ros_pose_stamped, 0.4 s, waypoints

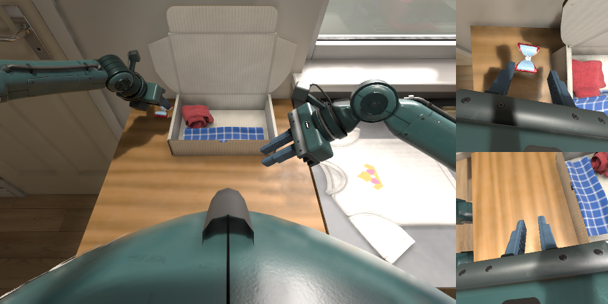R 386 -85 144, 0 70 -71, 100 -1 -1, 22. L 639 220 67, 51 -13 -85, -23 -97 1, 56. Base. Head 0 53. Camera 104 0 528, 60 0 -80, 0 -100 0
right_pose: {position: {x: 0.3856, y: -0.0851, z: 0.1443}, orientation: {x: -0.657, y: -0.651, z: -0.267, w: 0.271}}
right_gripper: {position: 0.0217}
left_pose: {position: {x: 0.6390, y: 0.2196, z: 0.0666}, orientation: {x: 0.955, y: -0.109, z: 0.273, w: 0.039}}
left_gripper: {position: 0.0561}
base: {forward: 0.0000, left: 0.0000, turn_left: 0.000}
head: {pan: 0.000, tilt: 0.923}

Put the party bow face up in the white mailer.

right_pose: {position: {x: 0.3854, y: -0.0852, z: 0.1443}, orientation: {x: -0.657, y: -0.651, z: -0.267, w: 0.271}}
left_pose: {position: {x: 0.6732, y: 0.2210, z: 0.0175}, orientation: {x: 0.962, y: -0.091, z: 0.255, w: 0.026}}
base: {forward: 0.0000, left: 0.0001, turn_left: 0.000}
